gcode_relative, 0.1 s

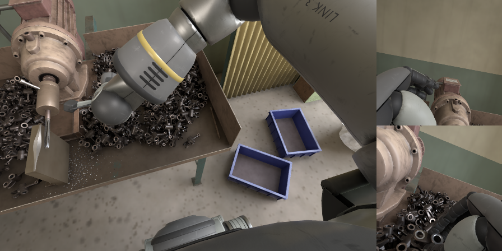R 623 110 101, 35 32 -88, 93 -23 29, 9, tips 14 26 105, 18 47 106, 3 49 105, -10 43 103, -23 43 92. L 481 329 340, 52 -69 -51, -86 -42 -30, 81, tips 13 10 103, 18 -89 104, 3 -89 105, -11 -90 102, -24 -88 86. Camera 229 -19 512, 48 -14 -87, -28 -96 0

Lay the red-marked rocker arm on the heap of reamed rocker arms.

T1 G91 G1 X2.2 Y1.2 Z-7.0 A0.0 B0.0 C0.0 S0.0
